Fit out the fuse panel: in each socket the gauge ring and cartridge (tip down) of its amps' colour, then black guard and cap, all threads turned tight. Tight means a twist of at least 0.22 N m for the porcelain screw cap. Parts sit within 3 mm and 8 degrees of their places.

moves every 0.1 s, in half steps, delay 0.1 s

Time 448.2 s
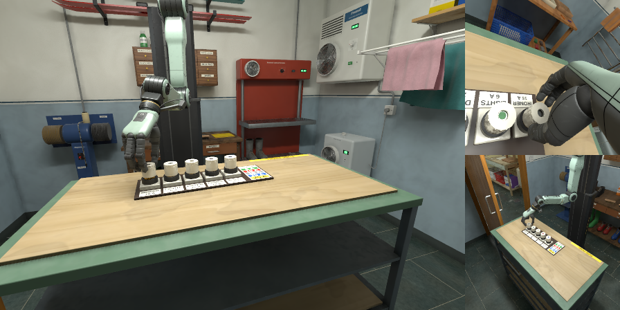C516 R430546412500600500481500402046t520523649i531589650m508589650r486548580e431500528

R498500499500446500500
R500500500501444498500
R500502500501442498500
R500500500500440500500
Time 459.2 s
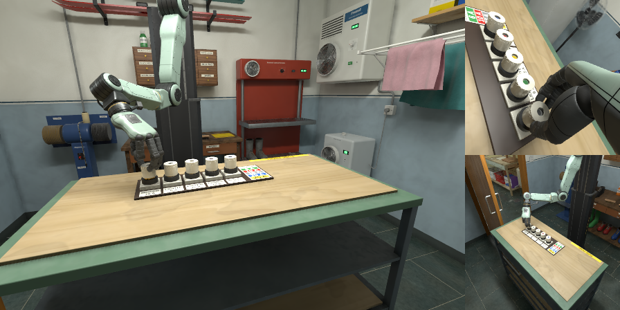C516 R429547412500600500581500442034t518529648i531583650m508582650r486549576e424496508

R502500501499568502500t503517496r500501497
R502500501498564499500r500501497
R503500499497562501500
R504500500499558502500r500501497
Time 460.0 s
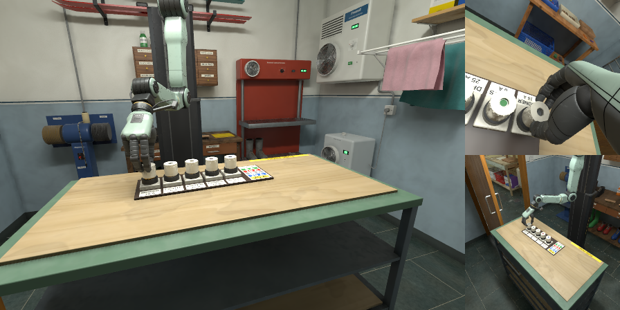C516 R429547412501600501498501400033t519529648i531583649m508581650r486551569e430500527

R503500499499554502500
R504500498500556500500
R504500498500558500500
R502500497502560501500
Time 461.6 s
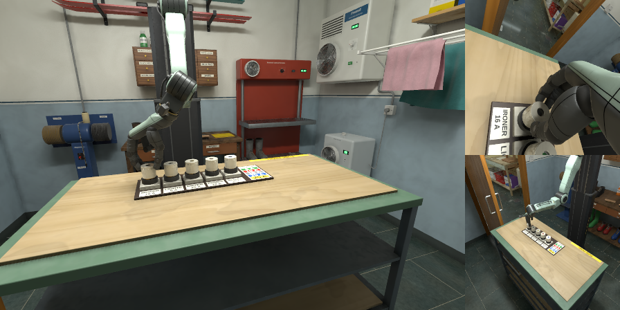C516 R430548412500600499402500519033t518529648i531582649m508581650r486551567e440492494

R500500500
Rt505518496m499492497
hold
hold
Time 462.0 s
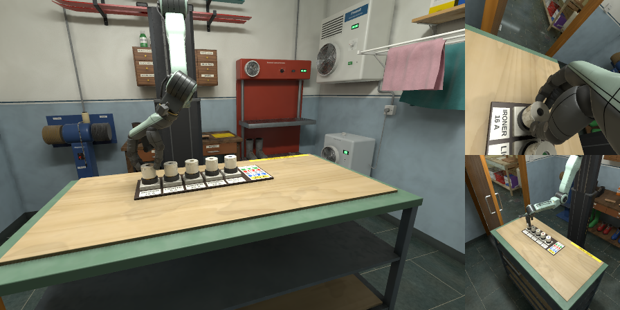C516 R430548412500600499402500519033t519529648i531582649m508581649r486551567e440492494

R500500500
hold
hold
hold
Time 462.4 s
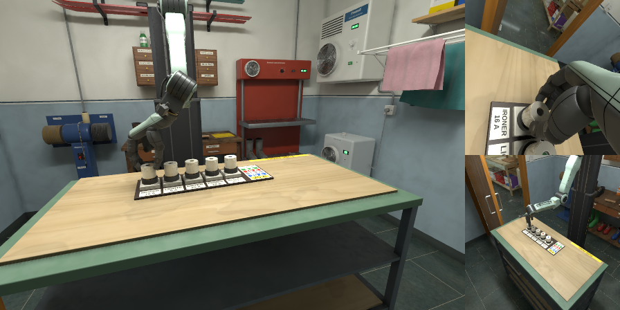C516 R430548412500600499402500519033t520529648i531582649m507581649r486551567e440492494

Rt502517496m500493498
R499500497500498500500t501508498i500497499m500497499
R499498497500496500500t500499500i500500501m499500500
R499498497500496500500i500501500m500501500
R499500497500496500500
R499500497500492500500t501500500i500501500m501501500
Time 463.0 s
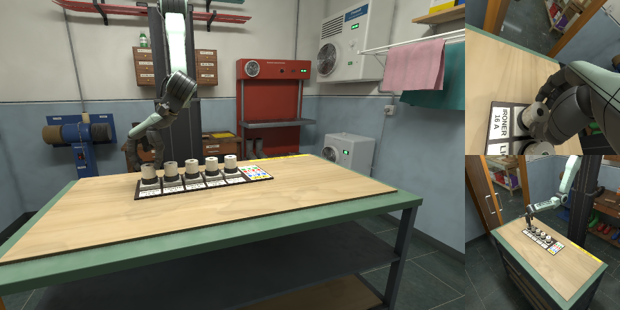C516 R430547412500600500402500517036t519527649i531584650m507582650r486551567e440492495

R501500498500484500500t501499500i500502500m500502500
R500500500500464500500t501496500i500504500m500505500
R499500502500444500500t500496500i500503500
R499500502500434500500i500501500m500504500r500499501
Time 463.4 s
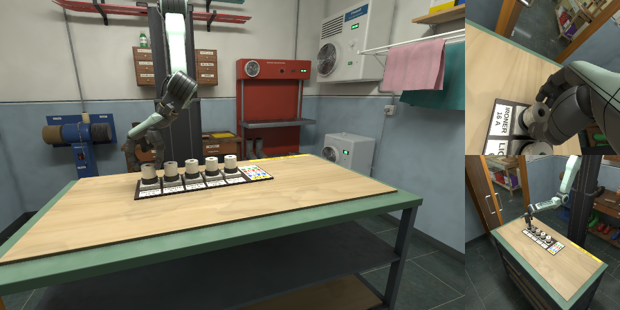C516 R430547411500600500400500502040t520526649i531586650m507585650r486551567e439494499

R499500502500432500500i500501500r500498506
R499500502498432499500r500499507
R500500500498432499500m501501500r500500508
R500500500498434499500i500501500r500499506
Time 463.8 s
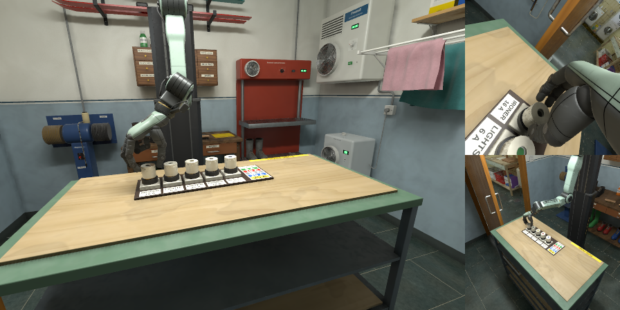C516 R430547412500600501412500452046t520523649i531588650m507589650r486550572e435498513

R500500500498434499500r500498505
R499502502498436499500r500499503
R499502502498440499500
R500500500498444499500
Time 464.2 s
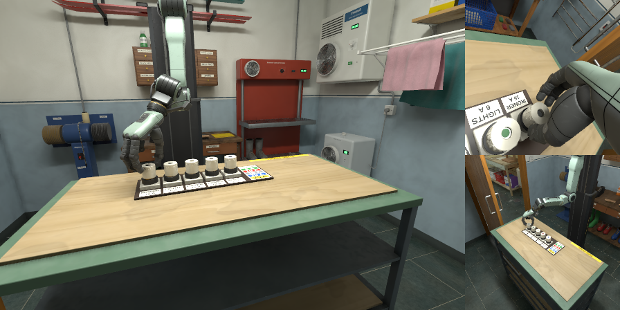C516 R430547412500600501447501415047t520523649i531589650m508589650r486548579e432499524

R500500500498446499500
R500500500500446500500
R500500500500446500500
R500500500500446500500
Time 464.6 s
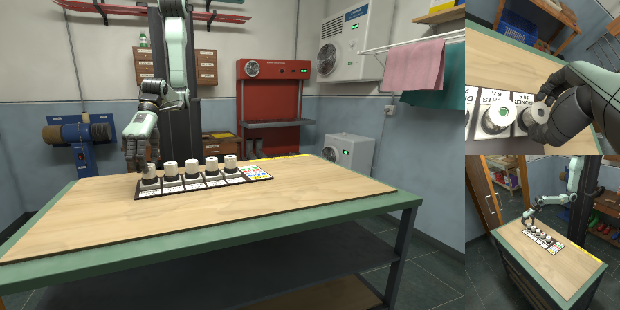C516 R430547412500600500487500401047t520523649i531589650m508589650r486549579e431500528

R499500502500446500500
R500500500500446500500
R500500500501442498500
R498500499501438498500
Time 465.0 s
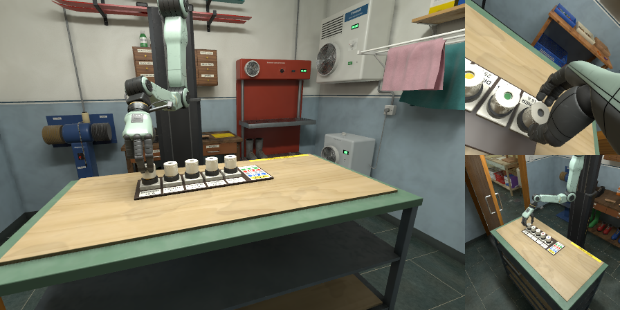C516 R430547412499600500529500404047t520523649i531589650m508589650r486549579e429499524

R498500499500434500500
R500502500500432500500
R500500500503432499500
R500500500503434499500
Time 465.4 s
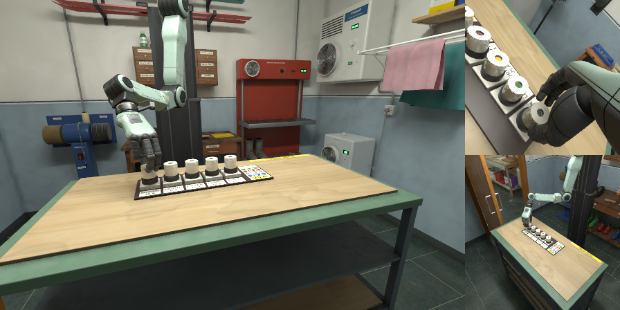C516 R430547412500600499571500430047t520523649i531589650m508589650r486549579e426498513

R498500499500434500500
R500500500500432500500
R500500500502436501500
R500500500502448501500
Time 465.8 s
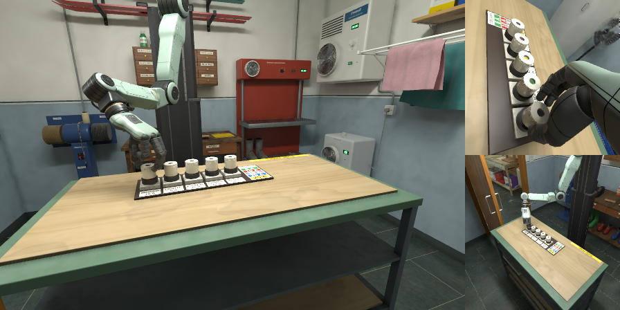C516 R430547412500600499597500474047t520523649i531589650m508589650r486549579e421493498

R500500500502464501500
R500500500502482501500
hold
hold
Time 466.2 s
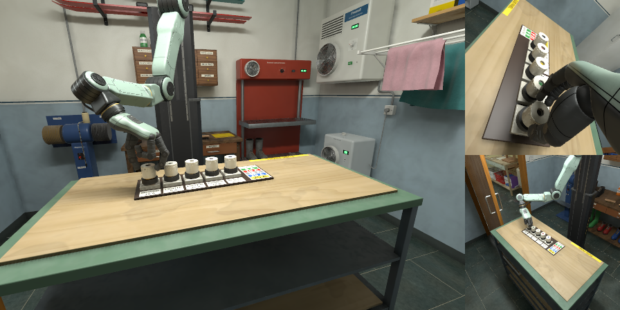C516 R430548411500600500600500503047t520523649i531589650m508589650r486549579e420489489

hold
R500500500500504500500t500503500i500498500m500497500
Rt500505500i500496500m500495500
R499500502500504500500t500505500
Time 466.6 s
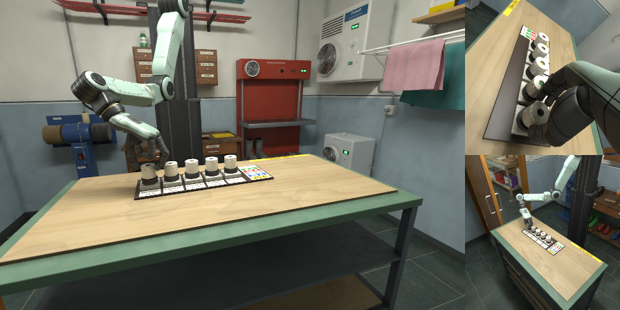C516 R430547412500600500600500502046t520523649i531589650m508589650r486549579e420489489

R500500500500504500500t500504500i500496500m500495500
R500500500500504500500t500504500i500496500m500495500
R500500500500506500500t500499500i500496500m500495500
R500500500500514500500t500501500i500501500m500499500
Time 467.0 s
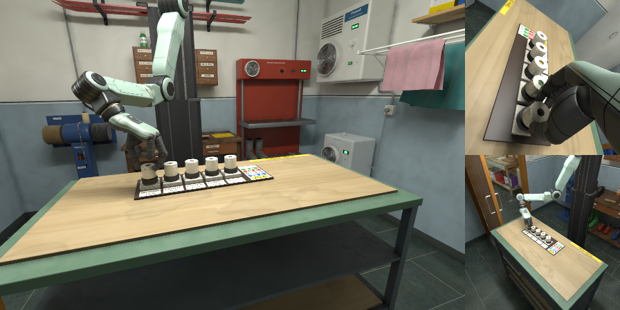C516 R430547412500600500600500499036t520528649i531584650m508583650r486549579e420490490

R500500500500524500500t501512497i499496499m500495498r500500499
R499500502500542500500t502525494i499490498m499490496r500500496
R499500502500560500500t503532490i498485496m499486494
R502500501500568500500r500500496
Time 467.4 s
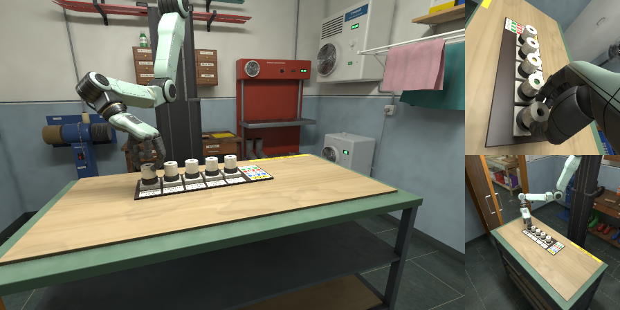C516 R429548412500600500598500479033t519530648i531583650m508582650r486549578e421492496

R502500501500570500500t504531491i498484496m500484495r500500497
R502498501497570501500r500500497
R503500499497570501500t504531490r500501497
R503500499500568500500
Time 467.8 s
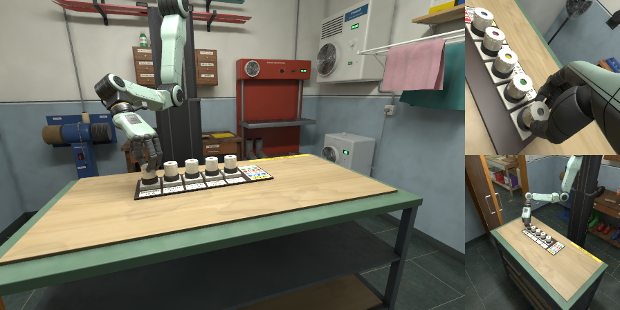C516 R429548412500600501574500432032t519530649i531582650m508581650r486549573e425497511

R502500501500566500500i497486496m499485494r500501497
R503500499499562502500
R503500499499558502500r500501497
R503500499499556502500
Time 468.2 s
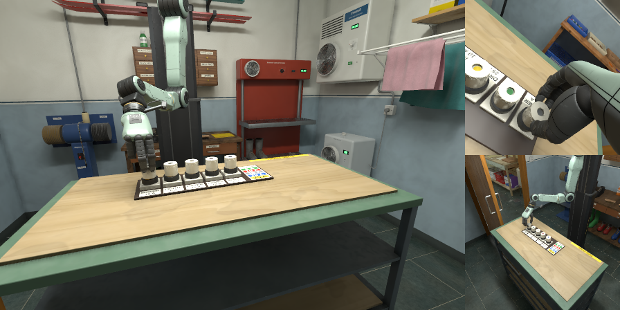C516 R429548412500600501532501405032t519530649i531582650m508581650r486550570e429499523

R501500498499556502500
R501500498499554502500
R501500498499554502500
R501500498500554500500
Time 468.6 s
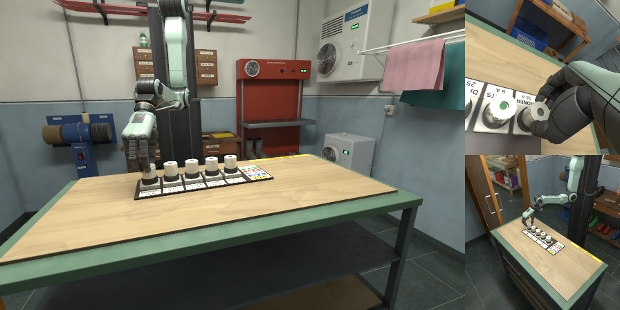C516 R429548412500600500489500401032t519530649i531582650m508580650r486551568e430500528

R501500498500554500500
R501500498500556500500
R501500498502560501500
R501500498502564501500
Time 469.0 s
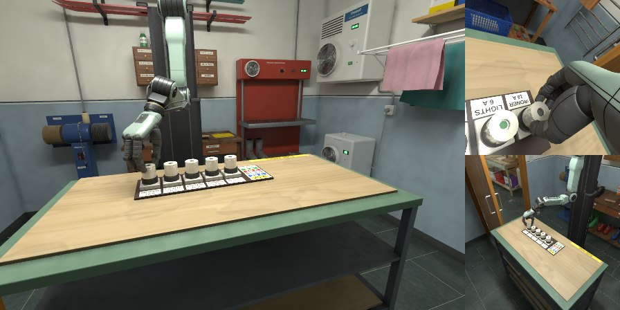C516 R429548412501600500449500414032t519530649i531582650m508581650r486551568e431499526

R501500498502568501500
R501500498502558501500
R501498498502544501500
R501498498502538501500
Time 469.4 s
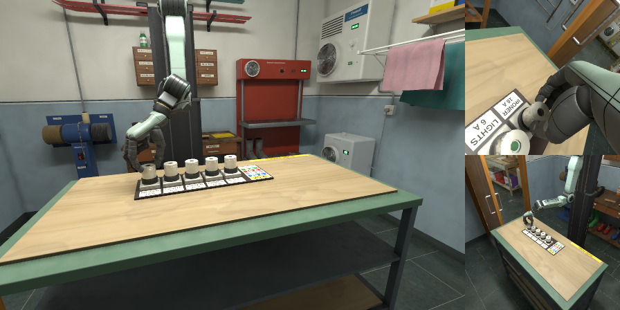C516 R430548412501600499415500447032t518530649i531582650m508581650r486551568e434498516

R499500497502538501500t506531490i498485496r500501499
R500498500502538501500
R500498500502536501500
R500498500502524501500t509531490
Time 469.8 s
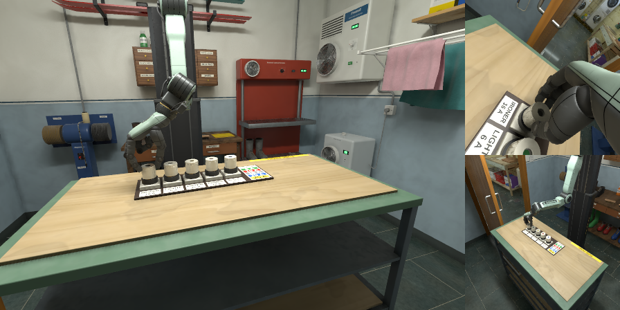C516 R430548412500600499404500473032t516530648i531581650m508581650r486552567e437496508

R499498502
Rt513531490
hold
R499498502501504498500
